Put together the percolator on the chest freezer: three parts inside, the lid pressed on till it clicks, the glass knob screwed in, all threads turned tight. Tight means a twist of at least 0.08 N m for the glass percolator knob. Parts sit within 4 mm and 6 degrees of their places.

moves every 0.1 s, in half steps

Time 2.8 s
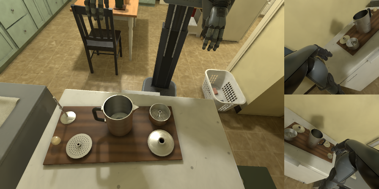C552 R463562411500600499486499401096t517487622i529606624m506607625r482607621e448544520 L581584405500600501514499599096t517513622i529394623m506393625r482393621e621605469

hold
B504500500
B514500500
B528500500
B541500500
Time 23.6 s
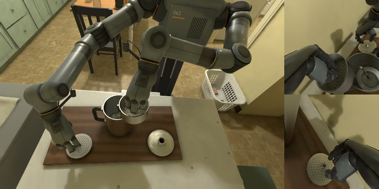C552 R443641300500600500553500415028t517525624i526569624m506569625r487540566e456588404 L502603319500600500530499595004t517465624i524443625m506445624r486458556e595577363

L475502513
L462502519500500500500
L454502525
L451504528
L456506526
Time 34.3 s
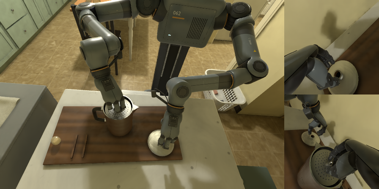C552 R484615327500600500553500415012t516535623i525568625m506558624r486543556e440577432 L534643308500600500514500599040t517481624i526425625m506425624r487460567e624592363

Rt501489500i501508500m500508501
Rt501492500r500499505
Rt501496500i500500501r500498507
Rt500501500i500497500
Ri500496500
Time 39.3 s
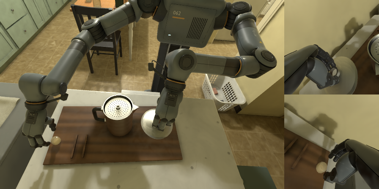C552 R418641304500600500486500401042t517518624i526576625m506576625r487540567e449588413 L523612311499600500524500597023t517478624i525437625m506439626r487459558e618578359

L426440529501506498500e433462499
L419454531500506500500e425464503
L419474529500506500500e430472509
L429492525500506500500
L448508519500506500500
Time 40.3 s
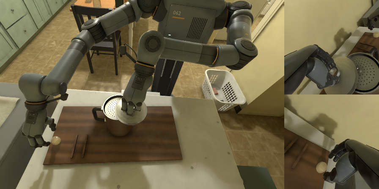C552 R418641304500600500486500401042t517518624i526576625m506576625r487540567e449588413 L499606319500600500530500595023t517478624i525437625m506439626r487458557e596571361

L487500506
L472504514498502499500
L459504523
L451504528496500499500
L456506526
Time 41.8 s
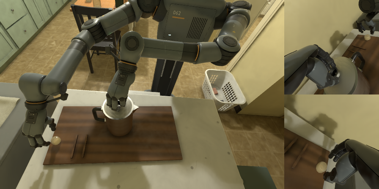C552 R418641304500600500486500401042t517518624i526576625m506576625r487540567e449588413 L486612326501600497531503595024t516479624i525438624m506440625r486457556e583573367

L502518501
L500522500t502479495m500509496
L501524498
R499502497 L501524498
L501526498
hold
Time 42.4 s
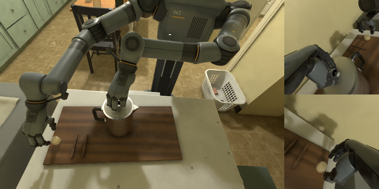C552 R418641305500600500486500401042t517518624i526576625m506576625r487540567e450588413 L486612327501600497531503595024t516478624i525437624m506439625r486457556e583573367

hold
L501514498
L501506498
L501502498e503492497
L501498498
hold
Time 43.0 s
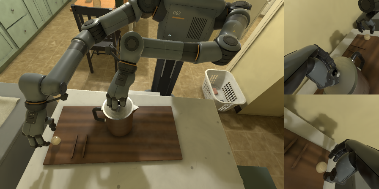C552 R418641304500600500486500401042t517518624i526576625m506576625r487540567e449588413 L486612326501600497531502595024t516478624i525437624m506439625r486457556e583572367

hold
Lt502485497i500506499m500508497
hold
R500502500 Lt501489498i500504499m500506498
R505514497 Lt500496499i500502499m500502499
R510526495 Lt500501500i500500499m500499500
R509534497 Lt500501500i500499500
R504534499 Lt500501500i500498500m500498500
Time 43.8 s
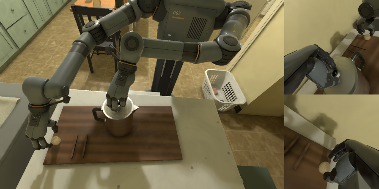C552 R419646304500600500486500401042t517518624i526576625m506576625r487540567e451590412 L486612326501600497531502595027t516481624i525436624m506438625r486457556e583572367

R501532503 Lt500501500i500497500m500497500
R499528502 Lt500504500i501494500m500493500r500501502
Lt500505499i501492500m500489499r500501505
Lt501503499r500503506
R500500500 Lt501499499i500496500r500502506
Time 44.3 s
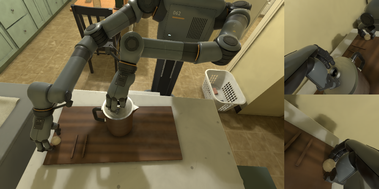C552 R419651304500600500486500401042t517518624i526576625m506576625r487540567e452592411 L486612326501600497531502595041t516485623i526428624m506428625r487459561e583572367

Rt500506500i499495500m500495500 Lt501496500r500501505
Lr500500504
Ri499494500m500495500
Rt500504500i499494500m500495500
Rt500504500i499494500m500495500 L502500501t500499500
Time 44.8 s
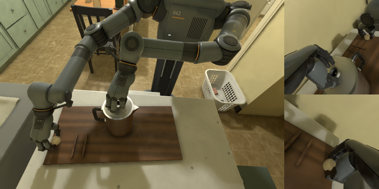C552 R419652304500600500486500401031t517523624i526570625m506570625r487540567e452592411 L486612326501600497531502595039t517482623i526426624m506426624r487460566e583572367

Rt500499500i500499500m500495500
Rm500495500
Ri500500499m500495500
Rt500502500i500497500m500499500
Rt500509499i500494499m500498499r500500499
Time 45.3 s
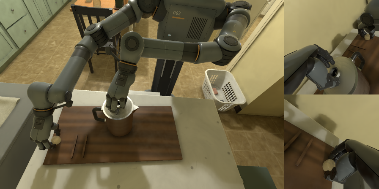C552 R419652304500600500486500401029t517521624i526569625m506565625r487540567e452592411 L486612326501600497531502595039t517481623i526426624m506426624r487460566e584572367

Rt501512498i499493499m500498498r500500497
Rt501512497m500496498
Rt501512497i499493498r500500497 L500488500t500506500i501493500m500494500
Rr500500497 L502464501500504500500t500510500i501489500m500489500
Rr500500497 L518448502500508500500t500510500
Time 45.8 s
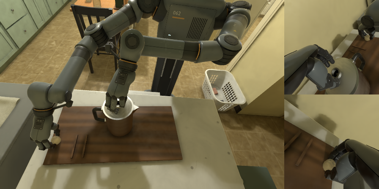C552 R419652304500600500486500401026t516524623i525568625m506565624r487540563e452592411 L486609326501600497532502595048t517485623i526421625m506421624r487460566e584570367

Rr500500497 L547446505502508501500
R502498501 L572450504502508501500i500498500
Rt502511498r500501497 L587452503502510501500
L595454505502510501500e591496472
L599456507501510498500e593494479
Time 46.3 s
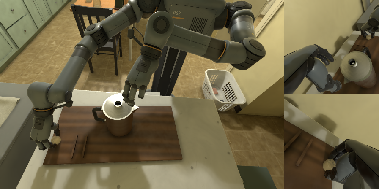C552 R419652304500600500486500401026t516524623i525568625m506565624r487541558e452592411 L505596328500600498540502592060t517492623i527415625m506415624r487460566e603569359

Rr500501498 L598458508501510498500e590496487
L600460509503510499500e592500494
L601464507503510499500e592500500
L601468505503508499500
L597476506503508499500
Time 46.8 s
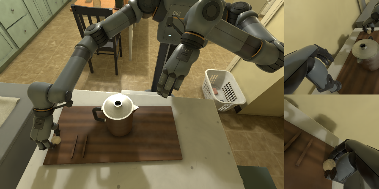C552 R419652304500600500486500401026t517524623i525568625m506565624r487542557e452592411 L531585330499600499548501588060t517492623i527415625m506415624r487460566e629570358

L588486507503510499500
L572500506503510499500
L549516503503508499500
L525520500
L508512501501502498500
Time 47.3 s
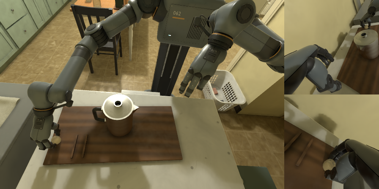C552 R419651304500600500486500401026t517524623i525568625m506565624r487542557e452592411 L548586331500600500554500584060t517492623i527415625m506415624r487460566e644573362

hold
hold
hold
hold
R510474501500490500500e489482507
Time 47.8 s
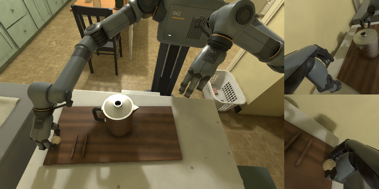C552 R419651304500600500486500401026t517524623i525568625m506565624r487542557e452592411 L548586331500600500554500584060t517492623i527415625m506415624r487460566e645573363

R522446503500478500500
R546426508500470500500i499492498r500501500
R567420515500466500500t502514497m500495498
R579420517500462500500t502515497i499491498m500494498
R583422516501460498500t502516497i499490498
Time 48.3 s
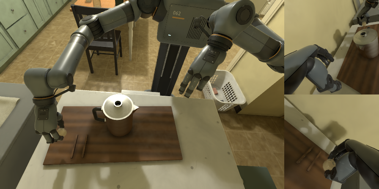C552 R432633306499600499514499401026t517524623i525568625m506565624r486543556e446585418 L548586331500600500554500584060t517492623i527415625m506415624r487460566e645573363

R585426517503462499500
R587428516503462499500i499490497
R589428516501462498500
R591430519501462498500
R591430517501460498500
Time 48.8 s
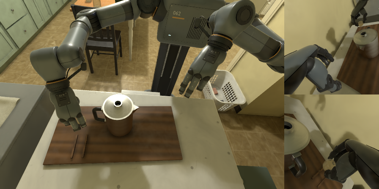C552 R455614311499600499548500412026t517524624i525568625m506565624r486543556e444579421 L548586331500600500554500584060t517492623i527415625m506415624r487460566e645573363

R591432517501460498500
R589440516503462497500e507482479
R583452516503462499500
R567472513501466498500
R549490510501474498500t502513497i499491498m500495498
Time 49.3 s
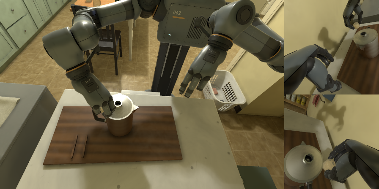C552 R477601316499600499575500434026t517524624i525568625m506564624r486543556e445576415 L548586331500600500554500584060t517492623i527415625m506415624r487460566e645573363

R526500504501486498500t502515496
Rt502511498i499493499m500497499
Ri499492498
hold
R501498503
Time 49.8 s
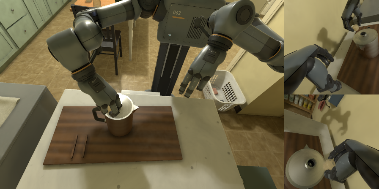C552 R481601316500600500579500439026t517524624i525568625m506565624r486543556e446577414 L548586331500600500554500584060t517492623i527415625m506415624r487460566e645573363

R508498515
R516500530
R520502542
R522504543
R517510531t501512497m500496499
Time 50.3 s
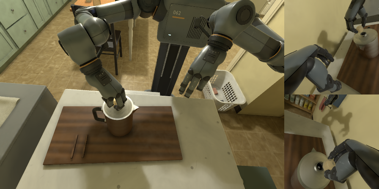C552 R484602324500600499579500438026t517523624i525568625m506565624r486543556e443576421 L548586331500600500554500584060t517492623i527415625m506415624r487460566e645573363

R510516516t501514497i499491498
R503516505t501512497i499492498 L501500498
R499512502t501511498
R499506504
R499502504m500497499
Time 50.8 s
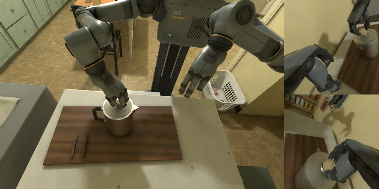C552 R486605326500600500579500438026t517524624i525568625m506565625r486543556e442577424 L548586331500600500554500584060t517492623i527415625m506415624r487460566e645573363

R499500502
R500502500
hold
Rt502512497
Rt502511498
Rm500496499
R500502500502504501500
R500502500502522501500t502512497m500496498
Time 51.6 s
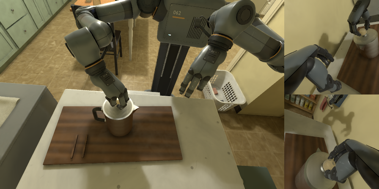C552 R486605326500600500578500438026t517524624i525568625m506565625r486543556e442577424 L548586331500600500554500584060t517492623i527415625m506415624r487460566e645573363

R499502502500546500500t502514497i499491498m500495498
R499504502500570500500t502516496i499490497
R499504502500586500500
R499504502500592500500
R502504501500592500500
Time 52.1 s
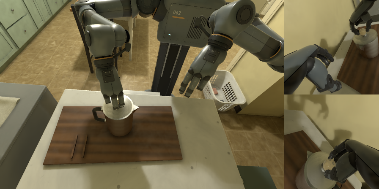C552 R485605327500600500532500405025t517524623i525568625m506564624r486543556e440573431 L548586331500600500554500584060t517492623i527415625m506415624r487460566e645573363

R502504501499594502500
R501504498499594502500
R501504498500594500500
R501504498502592501500e528524431
R501504498501580503500
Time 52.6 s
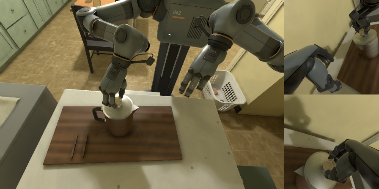C552 R485605327501600500441501419026t516524623i525568624m506564624r486543556e444579419 L548586331500600500554500584060t517492623i527415625m506415624r487460566e645573363

R501504498501560503500
R499504497501534503500
hold
R498502499500502500500
hold
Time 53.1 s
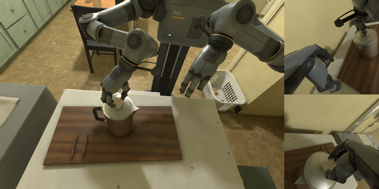C552 R486605327500600500421500439026t516524623i525568624m506564624r486543556e448581411 L548586331500600500554500584060t517492623i527415625m506415624r487460566e645573363

Rt502512497i499493498m500497499
Rt501504500i500498500m500499500
Rt500499500i500501500m500501500
R498500499t500499500i500502500m500502500
Rt500499500i500502500m500503500
R499498497t500499500i500503500m500503500e498492499
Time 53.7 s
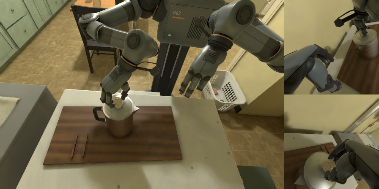C552 R485606327500600500421500439031t516520624i526570624m506566624r486543556e448581412 L548586331500600500554500584060t517492623i527415625m506415624r487460566e645573363

R501498498500498500500t500496500i501506500m500507500r500499502e496482501
R503498499500486500500t501495499m500509500r500499505e487472513
R504498499500468500500r500497506
R504498501500440500500t500499500i500502500r500498506
R503500503501416498500t500501500r500499505e470486566
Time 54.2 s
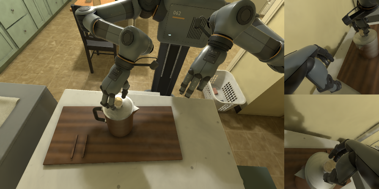C552 R486605327500600501445500416043t517516623i526575624m506576624r487540563e445576417 L548586331500600500554500584060t517492623i527415625m506415624r487460566e645573363

R499500504499404497500r500500504
R499500504499402497500
R499498502499404497500
R500498500499404497500
R498498499499404497500
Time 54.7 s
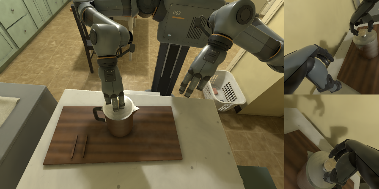C552 R486606327500600501523501403042t517517623i526576624m506576624r487540566e439570431 L548586331500600500554500584060t517492623i527415625m506415624r487460566e645573363

R496498499499404497500
R498498499499404497500
R498500499501404498500
R501498498501404498500
R501500498501404498500t500502500i500498500m500498500
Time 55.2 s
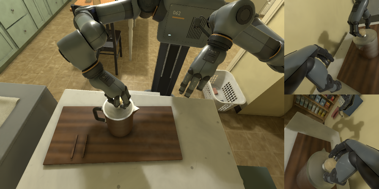C552 R485605327500600499594500465042t517517623i526576624m506576624r487540566e443576420 L548586331500600500554500584060t517492623i527415625m506415624r487460566e645573363

R500500500502402501500t500505500i500496500m500496500
R500500500502404501500i500496500m500496500
R502498501502418501500i500496500m500501500
R501500503502438501500t500503500i500501500e530474451
R499498502502466501500t500503500m500502500
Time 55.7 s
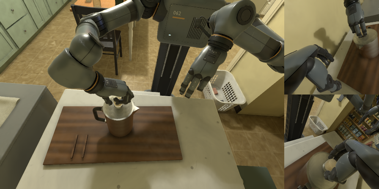C552 R486605327500600500593500537035t517522623i526573625m506575624r487540566e454575401 L548586331500600500554500584060t517492623i527415625m506415624r487460566e645573363

Rt500503500
R499500502500498500500t500503500
Rt500503500
Rt500503500
hold
Rt500502500
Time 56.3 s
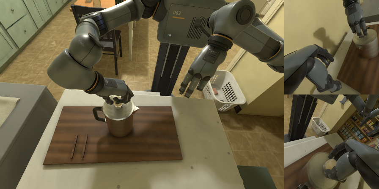C552 R485605327500600500592500539032t517526623i526574625m506575624r487540566e455574400 L548586331500600500554500584060t517492623i527415625m506415624r487460566e645573363

Rt500502500
Rt500503500
Ri500498500m500498500
Rt501508498i500495499m500495499r500500498
Rt501513496i499492499m500493498r500500497
hold
Rt501513496i500494499m500493498r500500497
Rt501511497i500495499r500500497
